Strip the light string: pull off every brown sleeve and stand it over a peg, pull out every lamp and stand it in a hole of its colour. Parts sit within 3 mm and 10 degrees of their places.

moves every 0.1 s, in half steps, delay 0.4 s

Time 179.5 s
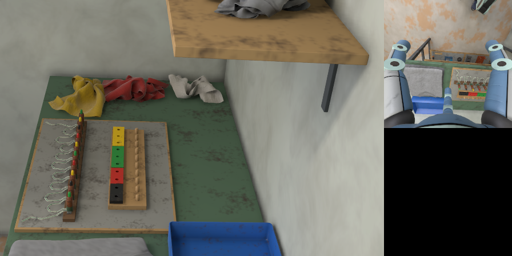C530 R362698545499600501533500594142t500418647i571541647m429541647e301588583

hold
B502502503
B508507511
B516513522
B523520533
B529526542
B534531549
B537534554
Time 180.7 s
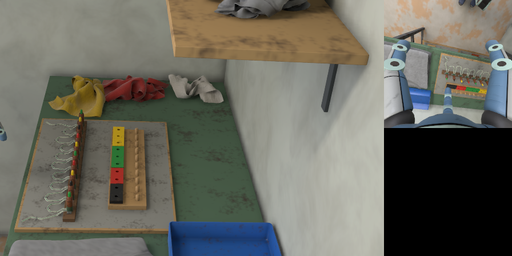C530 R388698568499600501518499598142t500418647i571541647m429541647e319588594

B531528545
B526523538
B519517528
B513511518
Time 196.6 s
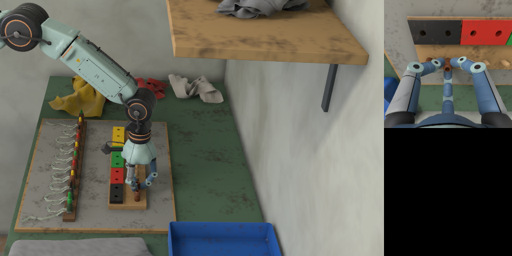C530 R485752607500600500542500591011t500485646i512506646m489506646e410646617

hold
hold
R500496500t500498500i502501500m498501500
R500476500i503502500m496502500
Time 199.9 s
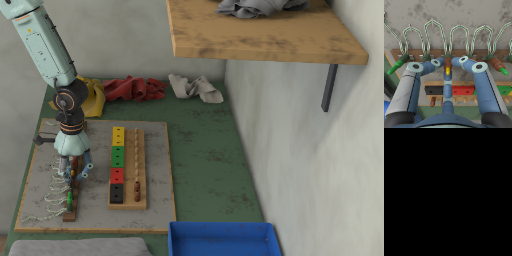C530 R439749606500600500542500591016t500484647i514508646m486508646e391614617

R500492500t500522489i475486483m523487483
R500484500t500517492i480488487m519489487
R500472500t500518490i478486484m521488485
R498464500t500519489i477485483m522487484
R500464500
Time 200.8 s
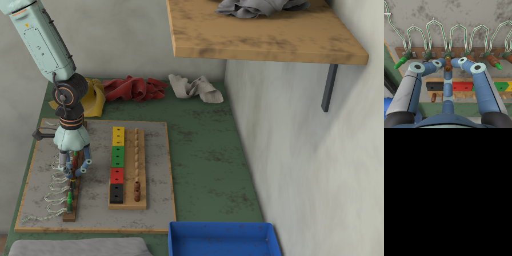C530 R439744606500600500542500591010t500487646i511508646m489506645e389611617

R561500514
R578510519
R586516520
R588518522t500520488i476484482m523487484
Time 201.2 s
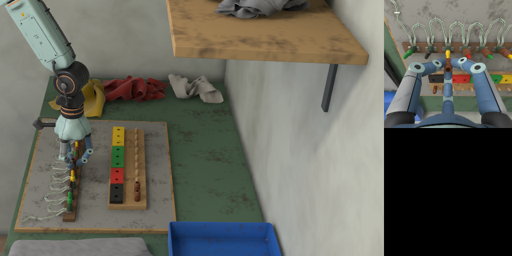C530 R441736606500600500542500591010t500487646i511508646m489506645e385607618

R586518520t500521487i475483480m524487482
R584518520t500522486i474482479m525486481
R580518519t500522487
R572518518m525486482
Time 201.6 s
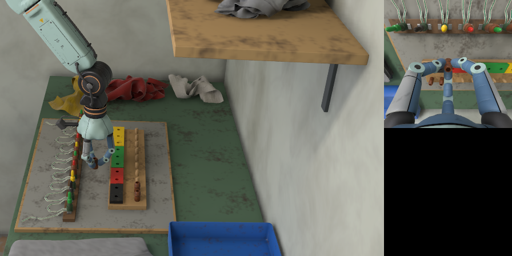C530 R457737610500600500542500591010t500487646i511508646m489506645e394616620

R555518513
R535516508
R518510503
hold
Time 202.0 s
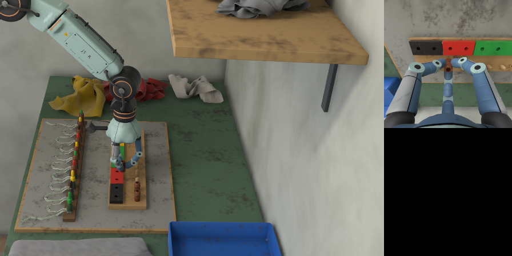C530 R475741615499600500542500591010t500487646i511508646m489507645e404630621

hold
hold
hold
R500512500t500520488i476483481m522488484
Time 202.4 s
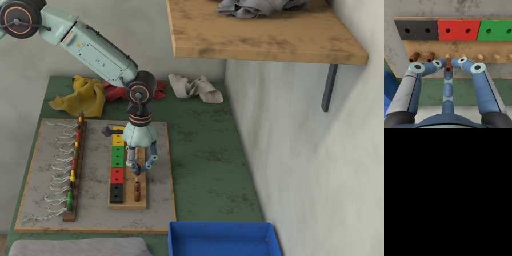C530 R484745617499600500542500591010t500487646i511508646m489507645e408640622

R498526500t500517491i479485485m519490488
R498530500t500515492i481486487m517491490
R500526498t500514493i483487489m515492492
R500520498t500513493i484488489m514493492
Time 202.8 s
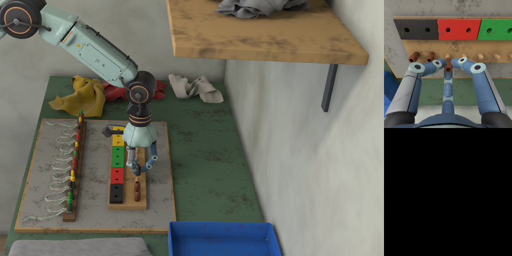C530 R484745617500600500542500591010t500487646i511508646m489507645e408639622

R500512500t500512494i485489490m513493493
R500508502i486489491m512494493
hold
Rt500511494
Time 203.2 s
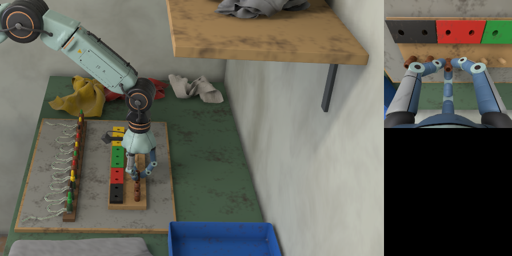C530 R484750616500600500542500591011t500487646i512508646m489507646e409643622

Ri487490491
Rt500508496i490492494m509496496
Rt500503499i496497498m503499499
Rt500499500i501501500m499501500
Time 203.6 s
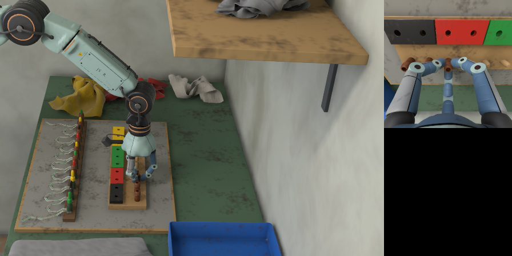C530 R484752617500600500542500591011t500487646i512508646m489507646e410644622

Rt500497500i503502500m497502500
hold
hold
R500496500t500497500i503501500m497501500
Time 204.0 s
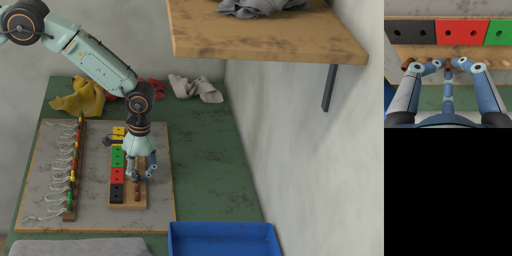C530 R484752617500600500542500591012t500486646i512508646m489507646e410644622

R500474500t500497500m497501500
R496454499t500497500
R482458499
R461474502t500499500m499500500
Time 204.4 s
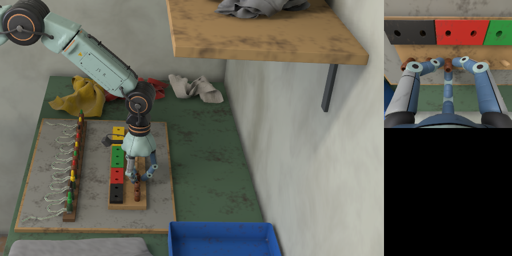C530 R484752617500600500542500591018t500484646i515510646m486509646e410644622

R439484504
R420484505
R412484504
R412486504
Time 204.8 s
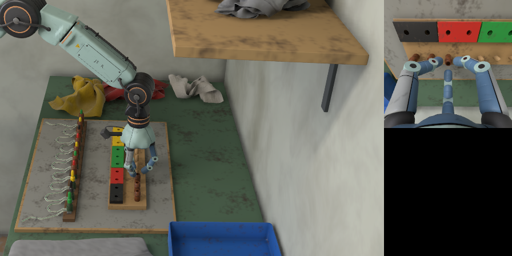C530 R482745616500600500542500591023t500480646i517510646m483510646e407638622

R414486504
R414486504
R418486505
R426488504
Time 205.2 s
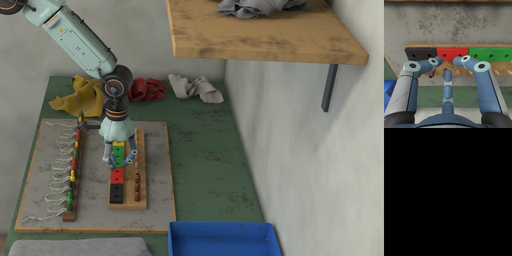C530 R466742617501600500542500591024t500480646i517510646m483510646e399623623

R445496503
R465506502
R484508501
hold
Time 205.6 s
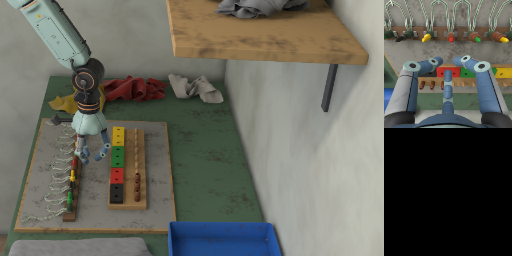C530 R447738618501600500542500591024t500480646i517510646m483510646e389611624

R500500500
hold
R500502500
R500512498
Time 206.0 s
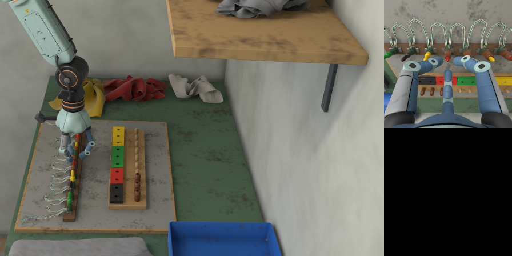C530 R438739619500600500542500591024t500480646i517510646m483510646e385607624

R498524498
R498536500
R500542500t500504500i496497500m503498500
R500536500
R500522500t500504500
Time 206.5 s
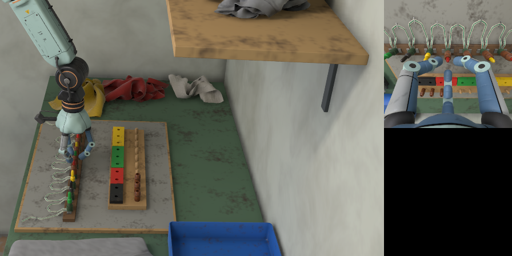C530 R438740618500600500542500591024t500480646i517510646m483510646e386608624

R500510500t500504500i496498500m504498500
Rt500504500i496498500
Rt500502500i499500500m504498500
Rt500504498i494497497m505497498
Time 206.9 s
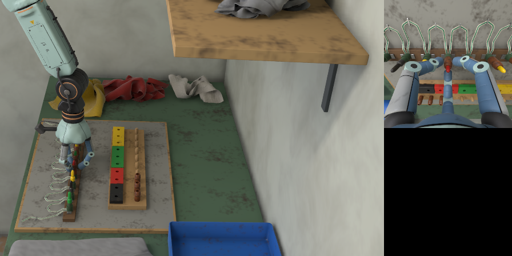C530 R438748618500600500542500591019t500483646i515509647m485509646e391612623

R500498500t500512493i483490489m515491490
R500492500t500520488i475485481m524486482
R500484500t500515491i480488486m519489487
R500472500t500517490i478486484m521488485
R498462500t500515492i480487487m519490488
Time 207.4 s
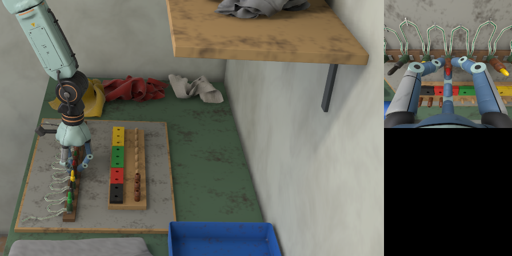C530 R438749618500600500542500591013t500486647i513508647m487507647e391613623

R498462500i481488487m518490488
R500462500
R504464501i481487487
R518472503
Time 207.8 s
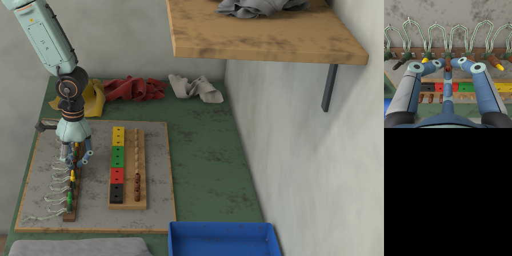C530 R438745618500600500542500591011t500487646i511507646m489506645e389611623

R538484506
R561500512
R581510515
R587516516
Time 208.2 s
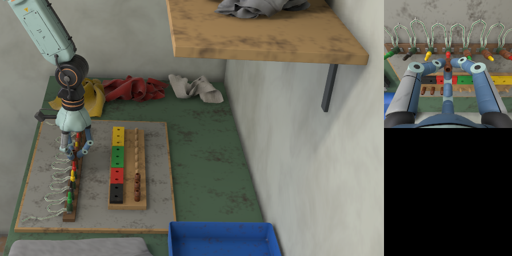C530 R439737618500600500542500591011t500487646i512507646m489506645e385606624

R587518514t500516491i480486486m519490487
R587518514t500518490i477485484m521488485
R587518516t500516491i480486486m519490488
R581518515t500515492i481487487m517491489
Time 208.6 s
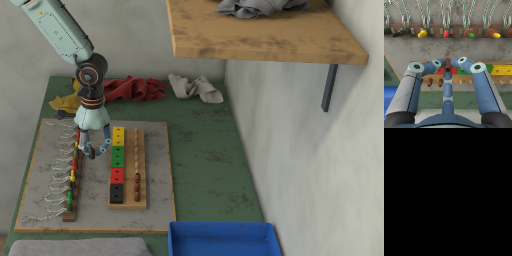C530 R453737621500600500542500591011t500487646i512507646m489506645e390611625

R571518512t500517491i479485485m520489487
R555518509t500519489i476484482m522488484
R537516508t500521487i474483479m524486481
R518510503t500519489i476484482m522488485
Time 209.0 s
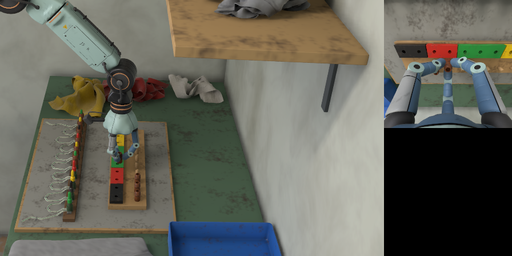C530 R472741625499600500542500591011t500487646i512507646m489506645e401625626

Rt500515492i481487487m516491490
R500500500
hold
R500502500t500514493i483488489m515491491
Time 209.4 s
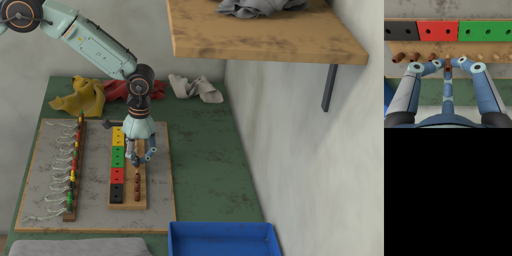C530 R483744627499600500542500591010t500487646i512507646m489506645e407637627

R500512500t500512494i485489491m512493493
R502524500t500510495i487490492m511494494
R502528500t500509496i488491493m509495495
R500526500i489491493m508495496
R500518500t500508496i490492494m508496496
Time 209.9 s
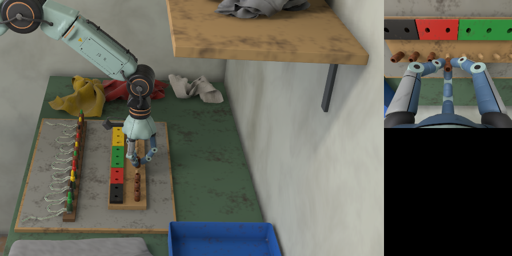C530 R483745627500600500542500591011t500486646i512507646m489506645e408638627

R500514500m507496496
hold
Ri491493494
Rm507496496
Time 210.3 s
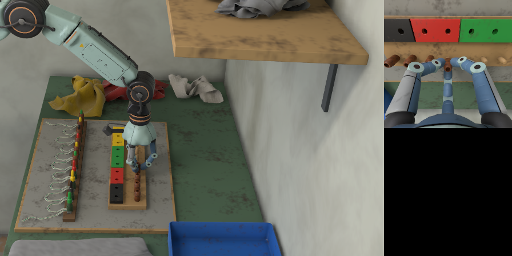C530 R483750627500600500542500591012t500486646i513506646m489506645e409641627

hold
Rt500506497i493495496m505497497
Rt500502499i498498499m502499499
Rt500499500i501500500m499500500
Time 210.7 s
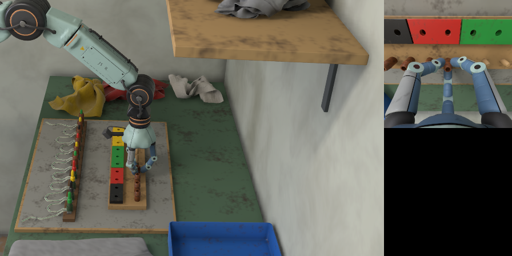C530 R483752627500600500542500591012t500485646i513506646m489506646e410642627

Rt500497500i502501500m498501500
Rm498501500
hold
R500496500t500498500i503502500m497502500
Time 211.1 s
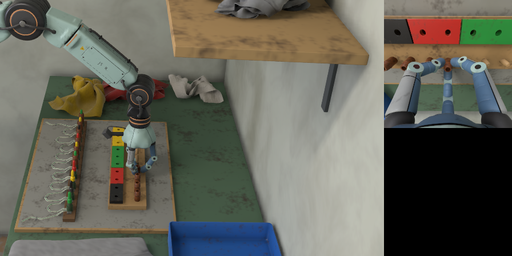C530 R483752627500600500542500591013t500485646i513507646m488507646e410642627

R500476500t500498500
R496456499t500498500m497502500
R480460501m498502501
R461476504t500499500i501501500
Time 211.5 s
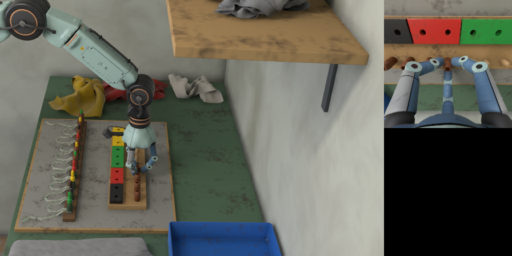C530 R483752627500600500542500591017t500482646i515508646m486508646e410642627

R438484508m499501501
R421484510
R412484508
R410486508
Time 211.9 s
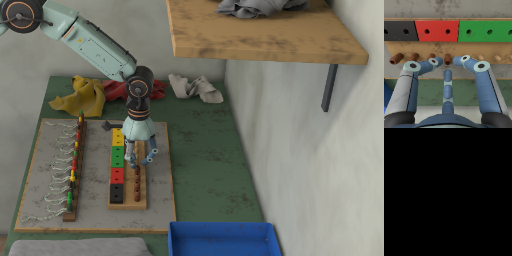C530 R481745627500600500542500591023t500480646i517509646m483509646e407636627

R409486510
R413486510
R418486509
R426488508
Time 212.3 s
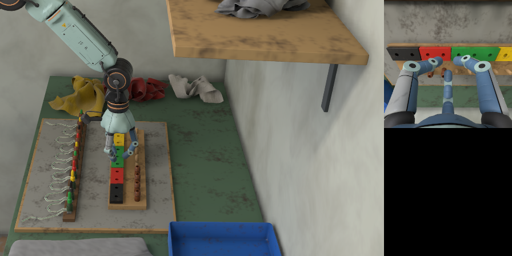C530 R465742628501600500542500591025t500480646i518510646m483510647e399622628

R444496505
R463506502
R482506501
R496502501
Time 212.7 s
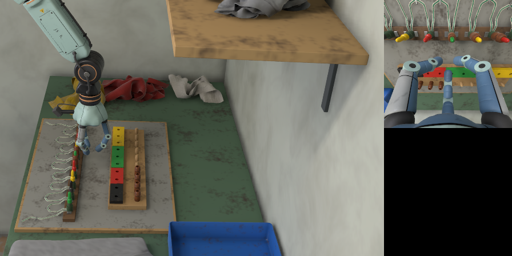C530 R446738630501600500542500591025t500480646i518510646m483510647e389610629

hold
hold
R500512498
R500526498
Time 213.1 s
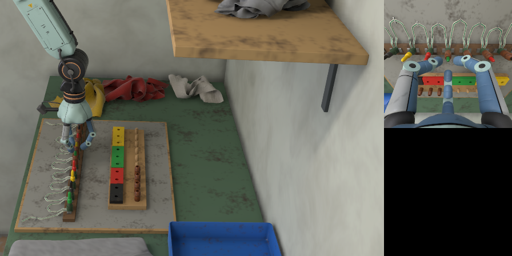C530 R437739631500600500542500591025t500480646i518510646m483510647e385606630

R500538500
R500542500t500504500i496498500m504497500
R500534500
R500522500t500504500m504497500
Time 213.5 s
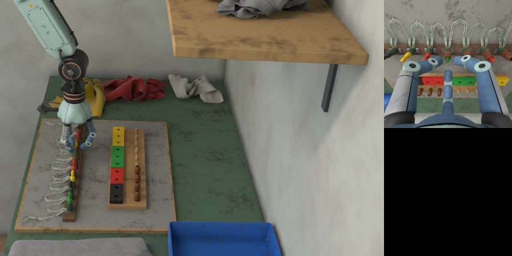C530 R437739631500600500542500591025t500480646i518510646m483510647e385607630

R500512500t500504500i496498500m505497500
Rt500504500i496498500m505497500
R500500500t500500501i496498500m505497500
Rt500504498i494497497m506497496
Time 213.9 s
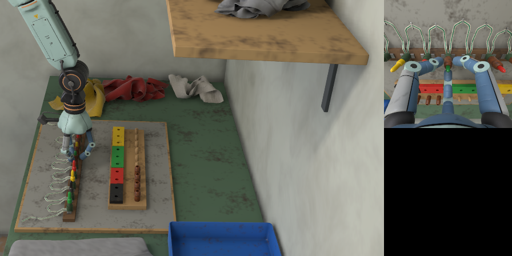C530 R437748631500600500542500591020t500482646i516509646m485509647e390611630

R500498500t500513493i484491490m517490489
R500492500t500521487i475485480m526485479
R500482500t500522486i473484479m528484478
R498472500
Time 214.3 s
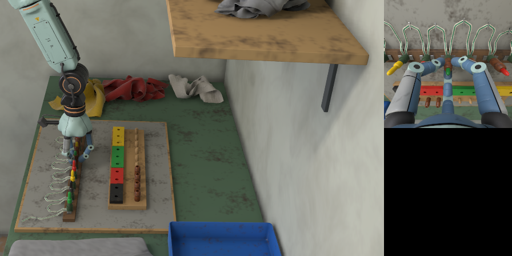C530 R437749631500600500542500591014t500485647i514508647m488507648e391612630

R498466500t500521488m526485480
R500464500i475484480
R500460500
R502462500
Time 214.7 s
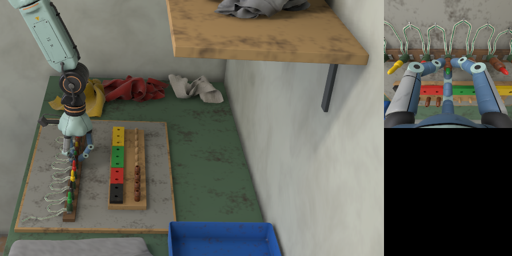C530 R437748631500600500542500591010t500486646i512507646m490506646e390611630

R518474501
R540484504
R562500508
R579510511
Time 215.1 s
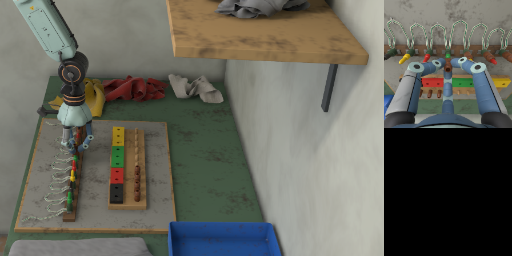C530 R437739631500600500542500591010t500487645i512507646m490506646e385607630

R587516510
R587516510i475483481
R586518510
R585518512
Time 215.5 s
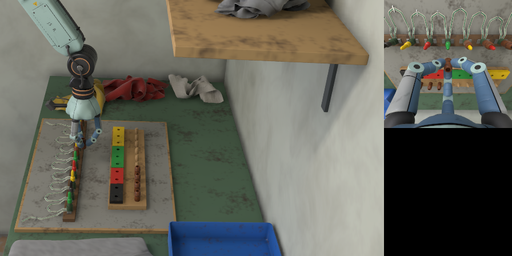C530 R445736632500600500542500591010t500487646i512507646m490506646e387608630

R581518511
R573518510
R554518507
R536516504
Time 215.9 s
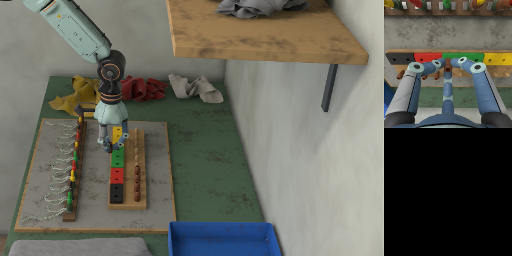C530 R464739634499600500542500591010t500487646i512507646m490506646e398621631

R518510501i475482480m526486480
hold
hold
hold
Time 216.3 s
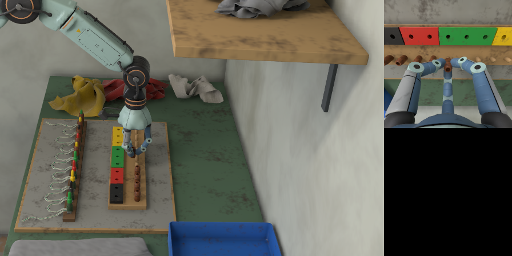C530 R479743636499600500542500591010t500487646i512507646m490506646e406635632

R500512500t500519489i477484482m523487483
R502526500t500516491i480486486m520488486
R500530500t500514492i483487488m518490488
R500526502t500513493i484488489m516491490
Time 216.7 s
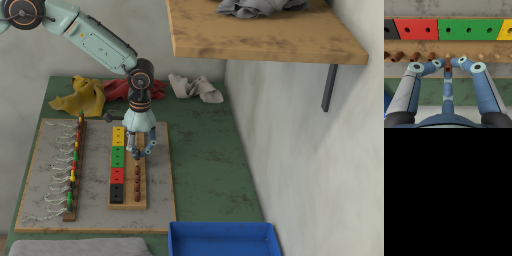C530 R482745636500600500542500591010t500486646i512507646m490506646e407637632

R500518500t500512494i486489490m514492491
R500514500i486490491m513492492
Rt500511494i487490491m512493492
Rt500511495i487490492m512493493
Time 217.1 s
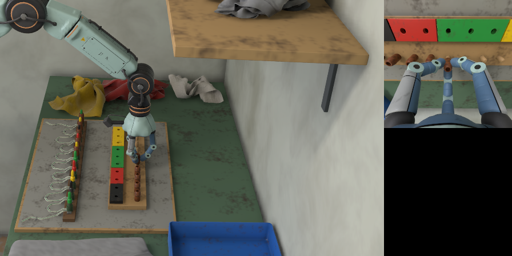C530 R482749636500600500542500591010t500486646i512506646m490506646e408640632

Rm511493493
R500500500t500511495
Rt500508496i491493494m508495495
Rt500503499i497498499m503498499
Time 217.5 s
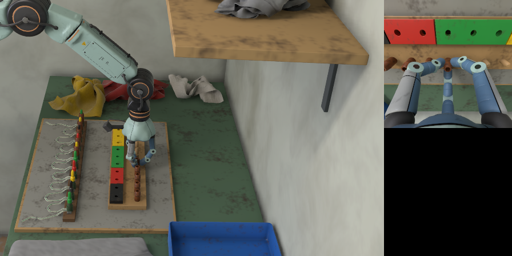C530 R482752636500600500542500591011t500485646i513506646m490506646e409642632

Rt500499500i501501500m499501500
Rt500497500i502501500m498502500
hold
hold
R500496500t500498500i502501500m497501500
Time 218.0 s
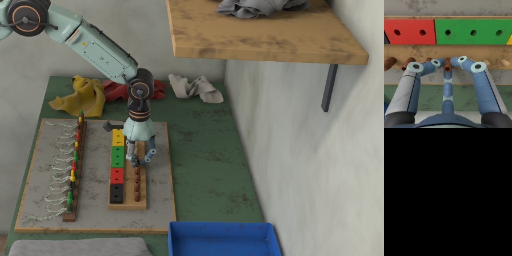C530 R482752636500600500542500591013t500484646i514506646m489506646e409642632

R500474500i502502500m495502500
R496454499i502503500
R479460503t500499500
R461476506m498501500
